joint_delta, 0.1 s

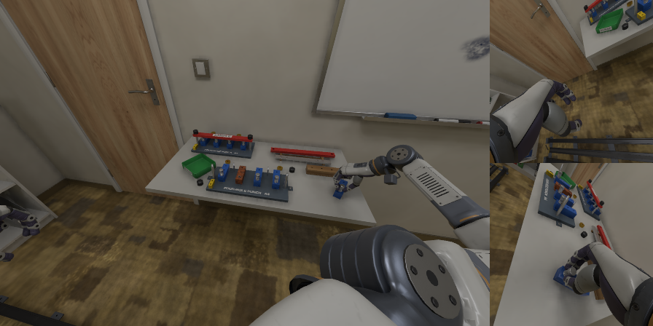R joints 117 133 -105 91 105 -71 -56, 219 -668 32, 6 1 -100, 98 21 6, 8, tips 15 34 124, 23 58 125, 6 57 125, -10 43 56, -22 42 51. L joints 73 51 -58 102 74 -74 14, 591 202 156, 0 0 -100, -84 54 0, 41, tips 15 -19 124, 24 -75 125, 7 -75 126, -10 -40 66, -21 -39 60. Torso joints 558. Base. Head -41 37. Camera 115 -57 527, 60 -52 -61, -66 -75 0

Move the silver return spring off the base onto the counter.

R499505502506499499502492t501508498i499494498m500496498r500500500l500500500 L500500500500500500500501t500500500i500501500r500500500l500500500 B500500500 E501500
